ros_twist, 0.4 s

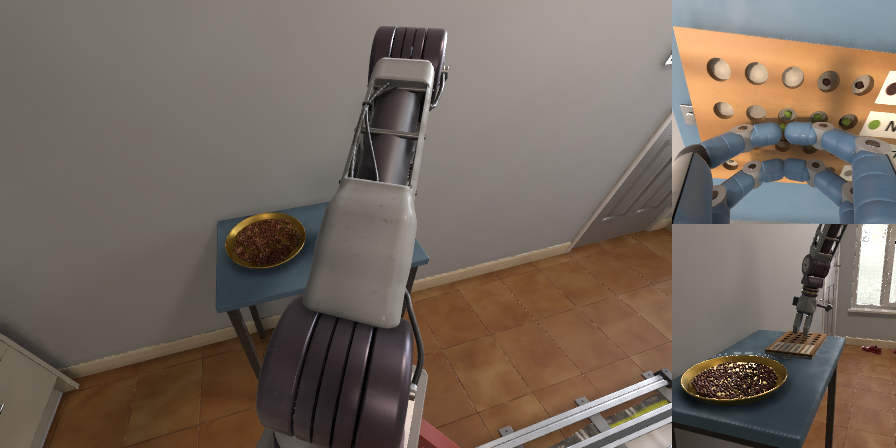R 309 -634 30, 14 -14 -98, 71 71 0, 2, tips 18 -9 130, 18 9 130, -18 5 132, -18 -6 132. Head -69 42. Camera 173 112 707, 27 -70 -66, -93 -36 0

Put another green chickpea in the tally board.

twist: {linear: {x: -0.048, y: -0.026, z: -0.028}, angular: {x: 0.00, y: 0.00, z: 0.00}}
gripper: {position: 0.000}
thumb: {thumb_x: 0.000, thumb_y: 0.000, thumb_z: 0.000}
index: {index_x: 0.000, index_y: 0.000, index_z: 0.000}
middle: {middle_x: 0.000, middle_y: 0.000, middle_z: 0.000}
ring: {ring_x: 0.000, ring_y: 0.000, ring_z: 0.000}
head: {pan: 0.00, tilt: 0.00}
